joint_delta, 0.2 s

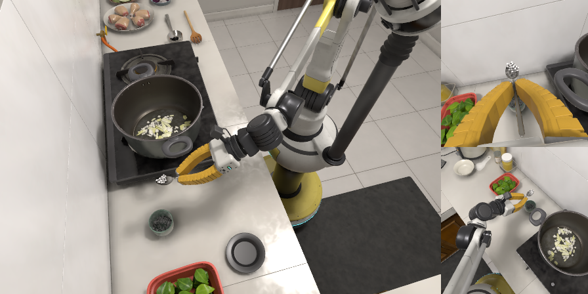R joints -41 3 118 -50 48 -119, 581 281 1095, 88 0 -48, 0 -100 0, 3. Torso joints 9. Camera 574 680 1782, -15 -56 -82, -97 26 0

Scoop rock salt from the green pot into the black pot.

R531407431526457460497
